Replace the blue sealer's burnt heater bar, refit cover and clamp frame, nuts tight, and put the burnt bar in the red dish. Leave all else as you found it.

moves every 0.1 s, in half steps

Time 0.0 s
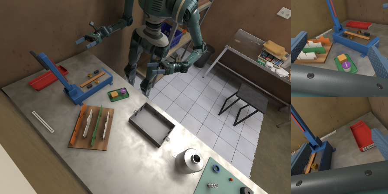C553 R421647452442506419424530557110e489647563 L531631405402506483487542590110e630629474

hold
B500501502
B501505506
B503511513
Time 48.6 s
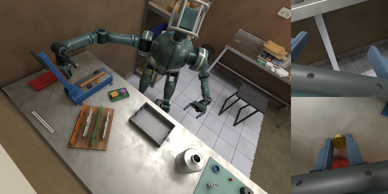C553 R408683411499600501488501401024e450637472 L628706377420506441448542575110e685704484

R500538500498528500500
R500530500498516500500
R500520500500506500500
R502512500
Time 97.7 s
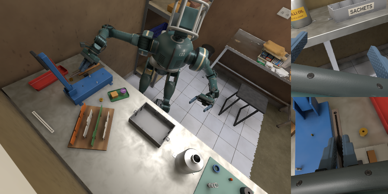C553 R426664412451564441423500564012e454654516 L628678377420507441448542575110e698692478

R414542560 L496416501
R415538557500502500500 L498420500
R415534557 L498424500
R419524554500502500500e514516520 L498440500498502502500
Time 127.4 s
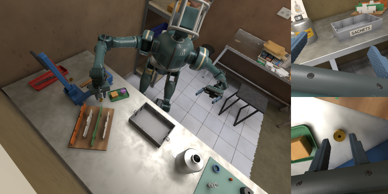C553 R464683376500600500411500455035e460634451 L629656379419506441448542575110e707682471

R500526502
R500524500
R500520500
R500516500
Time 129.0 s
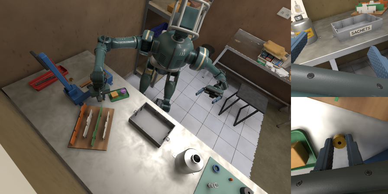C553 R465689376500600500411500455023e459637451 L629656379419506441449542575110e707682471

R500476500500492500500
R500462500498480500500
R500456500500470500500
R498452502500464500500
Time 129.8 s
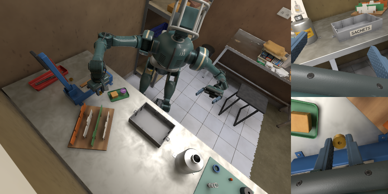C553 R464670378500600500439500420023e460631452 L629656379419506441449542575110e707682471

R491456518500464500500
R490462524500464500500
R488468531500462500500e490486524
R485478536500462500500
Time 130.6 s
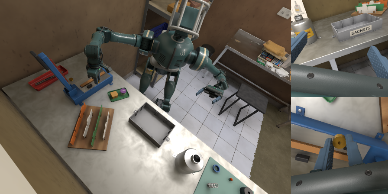C553 R458662393500600500490500400023e455629463 L629656379419506441449542575110e707682471

R482500542500464500500
R485500538500470500500
R489500529500470500500
R493500516500450500500
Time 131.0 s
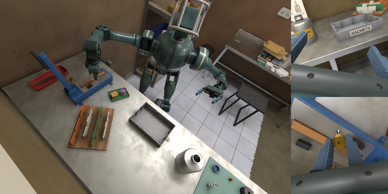C553 R455662400500600500516500401023e453631471 L629656379419506441449542575110e707682471

R497498505500428500500
R500500500500418500500
R502500500500414500500e500498502
R500500500500412500500
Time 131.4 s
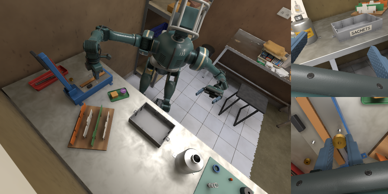C553 R454662400500600500570500428023e453632471 L629656379419506441449542575110e707682471

R500500500500412500500
R500500498500414500500
R500500500500420500500
R500500500500448500500
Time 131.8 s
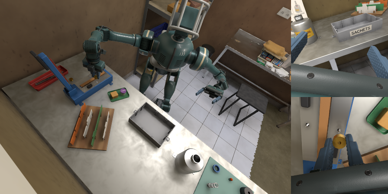C553 R454662400500600500598500479023e453632471 L629656379419506441449542575110e707681471

R500500500498480500500
hold
R500498500500500500500
hold
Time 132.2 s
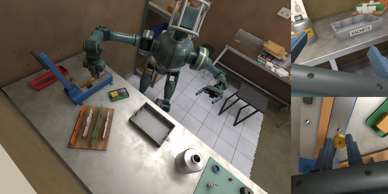C553 R454661400500600500599500483023e453633471 L629656379419506441449542575110e707681471

R500502500
R500510500
R498520502
R498528500
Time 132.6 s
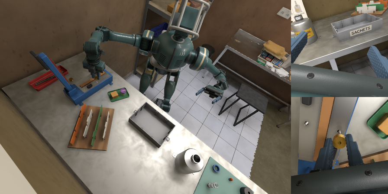C553 R454664400500600500599500483023e452633471 L629656379419506441449542575110e707681471

R500530500
R500524500
R500516500
R500514500
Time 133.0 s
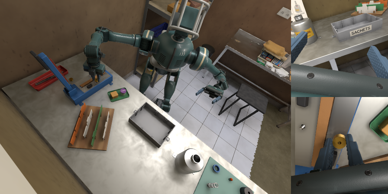C553 R454669400500600500599500483023e452635472 L629656379419506441449542575110e707681471

R500512500
R500510500
R500508500
R500506500
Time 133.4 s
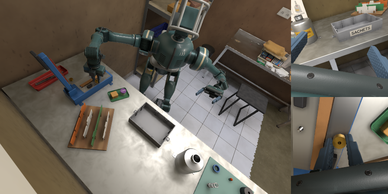C553 R454671400500600500599500483023e452636473 L629656379419506441448542575110e707681471

Re500494502
hold
hold
R500502500500546500500
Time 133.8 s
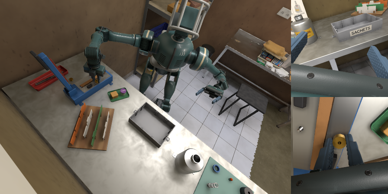C553 R454671400500600500598500480023e452635473 L629656379419506441448542575110e707682471

R500502500500592500500
R500502500500610500500
R500502500502612500500
R500502500502614500500e501494504
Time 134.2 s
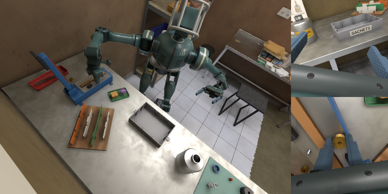C553 R454671400500600500553500415023e452635473 L629656379419506441448542575110e707682471

R498502500500612500500
R498502500500612500500
R498502500502614500500
R498502500502614500500
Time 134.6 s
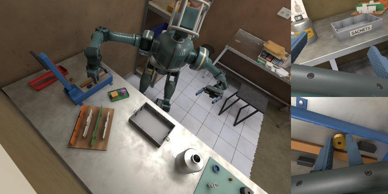C553 R454671400500600500484500401023e452635473 L629656379419506441448542575110e707681471

R498502500502612500500
R498502502502614500500e500494502
R498502502502612500500
R498502502502614500500
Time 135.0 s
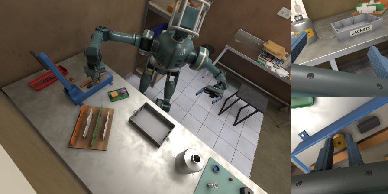C553 R454671400500600500411500454023e452634473 L629656379419506441448542575110e707681471

R500502502502612498500
R500502502502612498500
R500502502502612498500e500496502
R500502502502612498500
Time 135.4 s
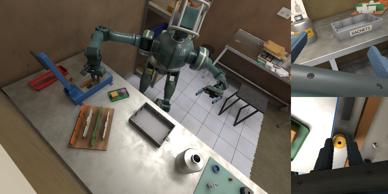C553 R454671400499600499406500534023e452634474 L629656379419506441448542575110e707681471

R500502502502614498500
R500502502502614498500
R500502502502612498500
R500502502502612498500e501494504
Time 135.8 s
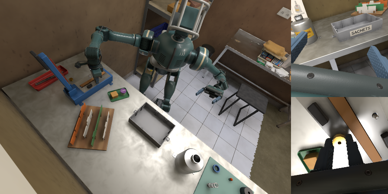C553 R454671400499600500462500592023e452634473 L629656379419506441448542575110e707681471

R500502502502612498500
R500502502500612498500
R500502502500612498500
R500502502500614498500
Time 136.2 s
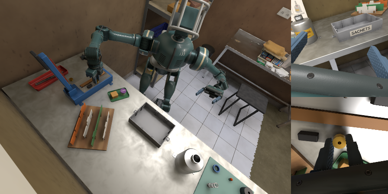C553 R454671400500600500541500591023e452633474 L629656379419506441448542575110e707681471

R500502500500614498500
R500502500502614500500e501496504
R500502500502606500500
R500502500500568500500
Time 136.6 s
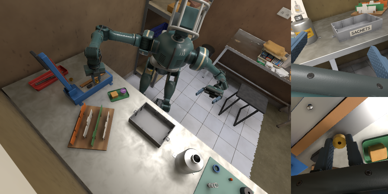C553 R454671400500600500593500536023e452633474 L629656379419506441449542575110e707681471

R500502500500524498500
hold
hold
R500502500502454500510
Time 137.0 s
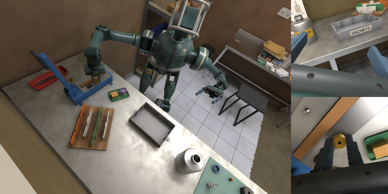C553 R454671400500600499594500534023e452633474 L629656379419506441449542575110e707681471

R500502500500406500500
R500502500500386500500e500498502
R500500500500386500500
R502498500500386500500
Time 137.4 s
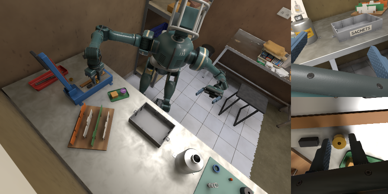C553 R454672400500600500539500592033e452633474 L629656379419506441448542575110e707682471

R500500500500384500500
R500500500498386500500
R500500500500386500500
R500500500500386500500e500496502
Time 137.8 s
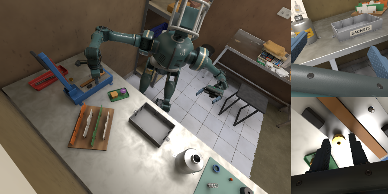C553 R454672400500600500458500591033e452634473 L629656379419506441449542575110e707682471

R500500500500386500500
R500498500498386500500
R500500500500388500500
R500500500500388500500
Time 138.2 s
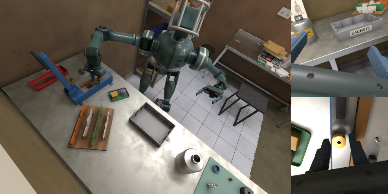C553 R454672400500600500408500540033e452634473 L629656379419506441449542575110e707681471

R500500500500386500500
R500500500498386500500e500498500
R500500500498386500500
R500500500500386500500
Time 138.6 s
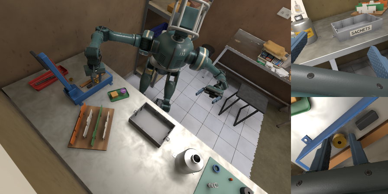C553 R454671400500600500409500458033e452634474 L629656379419506441448542575110e707682471

R500500500500388500500
R500500500500388500500
R500500500500386500500e500496502
R500500500500384500500
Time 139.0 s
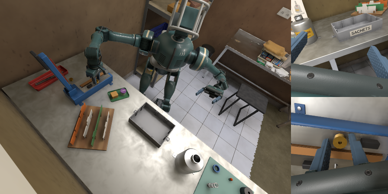C553 R454671400500600500479500402033e452635473 L629656379419506441449542575110e707682471

R500498500500386500500
R500500500500386500500
R500500500500388500500
R500500500500388500500
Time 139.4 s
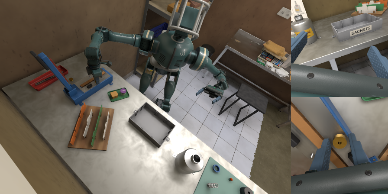C553 R454671400500600500550500413033e452635473 L629656379419506441449542575110e707682471

R500502500500386500500e500498502
R500500500500386500500
R500498500498400500467
R500500500500480500500
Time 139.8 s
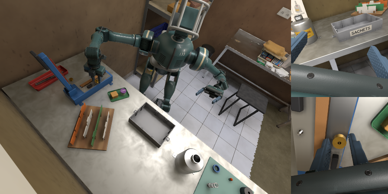C553 R454671400500600500597500477028e452635473 L629656379419506441448542575110e707682471

R500502500500562500500
R500500500500604500500
R500500500500614500500e500492502
R500500500502616500500
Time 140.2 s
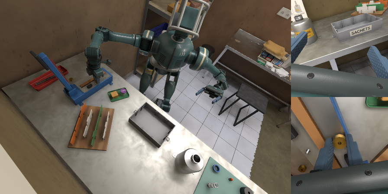C553 R454671400500600500557500418023e452635473 L629656379419506441449542575110e707682471

R500500500500614500500
R498500500500614500500
R498500500502616500500
R498500500502616500500
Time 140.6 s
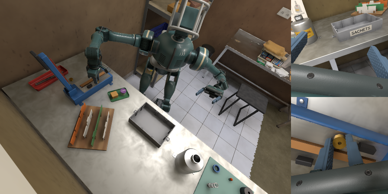C553 R455671400500600500477500403023e452635473 L629656379419506441448542575110e707682471

R498500500500614500500e500494502
R498500502502614500500
R498500502502614498500
R498500502502614498500
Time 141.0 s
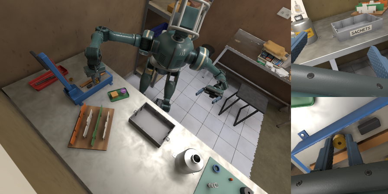C553 R454671400500600500412500452023e452634473 L629656379419506441449542575110e707681471

R500500502502612500500
R500500502502614500500
R501500504502614498500e500494502
R501500504502614498500
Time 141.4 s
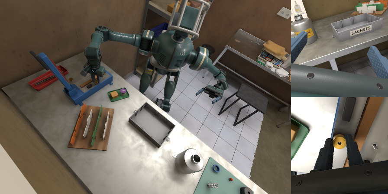C553 R454672400499600500405500532023e452634473 L629656379419506441448542575110e707681471

R501500504502614498500
R500500502502612498500
R502500502502614498500
R502500502502614498500e501494504
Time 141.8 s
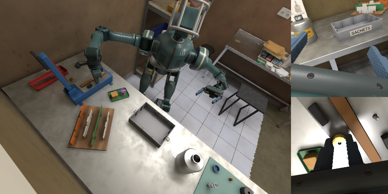C553 R454672400500600500460500592023e452634473 L628656379419506441449542575110e707681471

R502500502500614498500
R502500502500612498500
R502500502502612498500
R502500502502612500500
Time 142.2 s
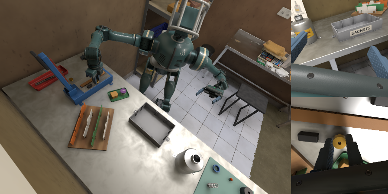C553 R454672400500600500541500591023e452634474 L629656379419506441449542575110e707681471

R502500500502614500500
R502500500502614498500e501496504
R502502500500606498500
R502500500500568500500
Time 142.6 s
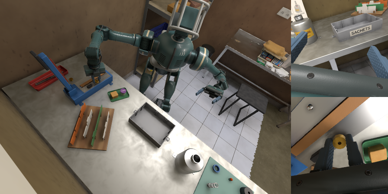C553 R454672400500600500593500537023e452633474 L629656379419506441449542575110e707682471

R502500500500528498500
hold
hold
R502500500500452500510
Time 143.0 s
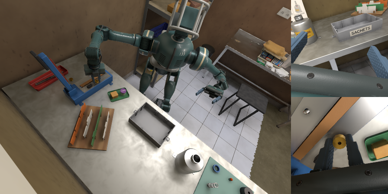C553 R454672400500600500594501535024e452633474 L629656379419506441449542575110e707681471

R502500500500406500500
R500500500500388498500e500498500
R498500500500386498500
R500500500500386500500
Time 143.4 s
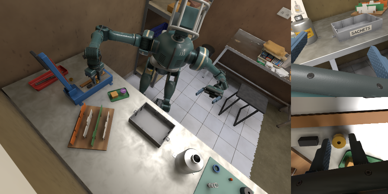C553 R454672400501600500539500592033e452633474 L629656379419506441449542575110e707681471

R500500500500388502500
R500500500500388500500
R500500500498386500500e500498500
R500500500498386500500
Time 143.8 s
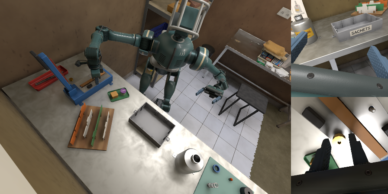C553 R454672400500600500458500591033e452634473 L629656379419506441448542575110e707681471

R500500500500386500500
R500500500500386500500
R500500500500386500500
R498500500498388500500e500498500
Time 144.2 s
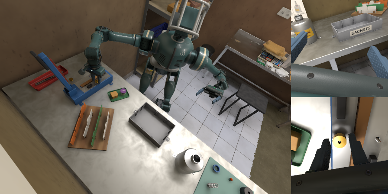C553 R454672400500600500405500530033e452634473 L629656379419506441448542575110e707681471

R500500500498386500500
R500500500500386500500
R500500500500386500500
R500500500500386500500
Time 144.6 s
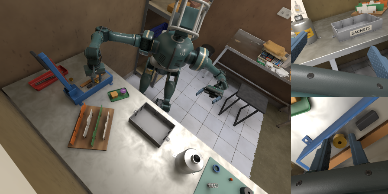C553 R454672400500600500414500449033e452635473 L629656379419506441449542575110e707682471

R500500500500386500500e500498502
R500500500500386500500
R500498500498386500500
R500500500498386500500
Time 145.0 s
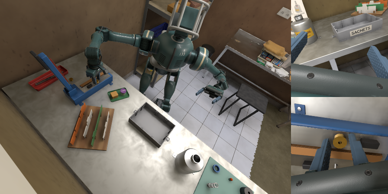C553 R454671400500600500480500402033e452635473 L629656379419506441448542575110e707682471

R500500500500386500500
R500500500500388500500e500498500
R500500500500386500500
R500500500500386500500
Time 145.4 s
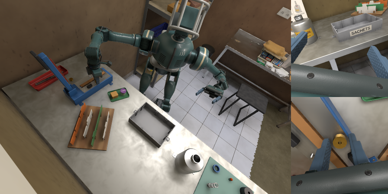C553 R454671400500600500559500419033e452635473 L629656379419506441449542575110e707681471

R500500500500388500500
R500500500500386500500
R500500500500402500467e501496504
R500500500500478500500
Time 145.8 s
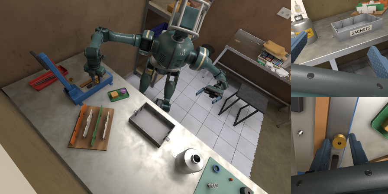C553 R454672400500600500597500477029e452635473 L629656379419506441448542575110e707681471

R500498500500562500500
R500500500500604500500
R500500500500614500500
R500500500500616500500
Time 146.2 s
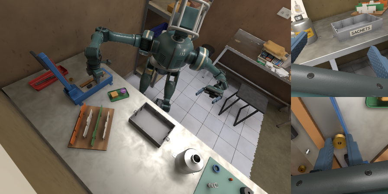C553 R454672400500600500557500418024e452635473 L629656379419506441448542575110e707682471

R500500500500614500500e500494502
R498500500502614500500
R498500500502614500500
R498500500502614500500
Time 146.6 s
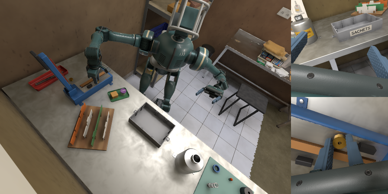C553 R454672400500600500477500403024e452635473 L629656379419506441448542575110e707682471

R498500502502614500500
R498500502502614500500
R498500502502614500500e500494502
R498500502502614498500
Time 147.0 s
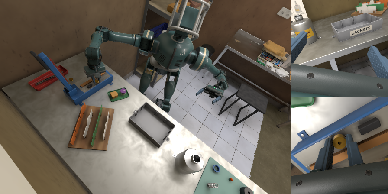C553 R454672400500600499418499443024e452635473 L629656379419506441449542575110e707681471

R500500502502614498500
R500500502502614498500
R500500502502614498500
R501500504502614498500e500496502
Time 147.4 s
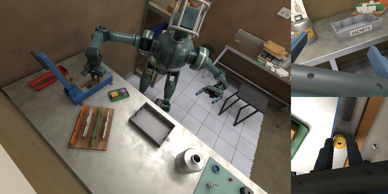C553 R454672400499600499405499532024e452635473 L629656379419506441449542575110e707681471

R501500504502616498500
R500500502502614498500
R502500502501612496500
R502500502500614498500e500494502
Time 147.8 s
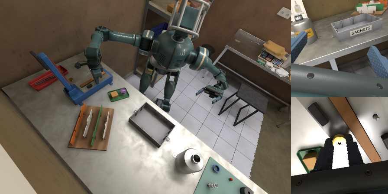C553 R454672400500600500460500592024e452634473 L629656379419506441449542575110e707681471

R502500502500614498500
R502500502500614498500
R502500502500614498500
R502500502500614498500
